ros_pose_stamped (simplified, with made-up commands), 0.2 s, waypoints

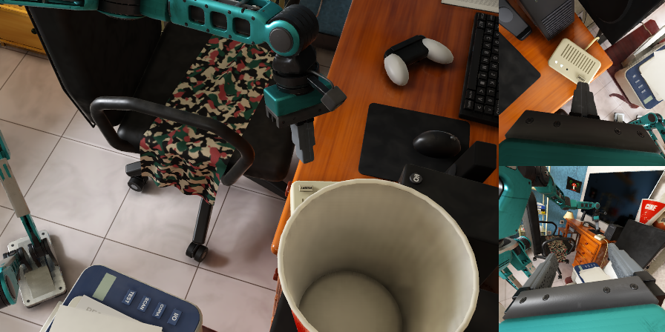R 368 -87 226, -19 98 -7, 88 20 43, 94. L 410 684 106, 41 -2 -91, -4 -100 0, 0. Camera 861 351 899, -49 25 -83, 43 90 2
right_pose: {position: {x: 0.3678, y: -0.0868, z: 0.2260}, orientation: {x: -0.330, y: -0.653, z: -0.540, w: 0.416}}
right_gripper: {position: 0.0940}
left_pose: {position: {x: 0.4098, y: 0.6843, z: 0.1063}, orientation: {x: 0.978, y: -0.017, z: 0.210, w: 0.005}}
left_gripper: {position: 0.0000}

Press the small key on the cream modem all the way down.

right_pose: {position: {x: 0.3679, y: -0.0868, z: 0.2259}, orientation: {x: -0.330, y: -0.653, z: -0.540, w: 0.416}}
left_pose: {position: {x: 0.4316, y: 0.6832, z: 0.0813}, orientation: {x: 0.977, y: -0.017, z: 0.211, w: 0.004}}
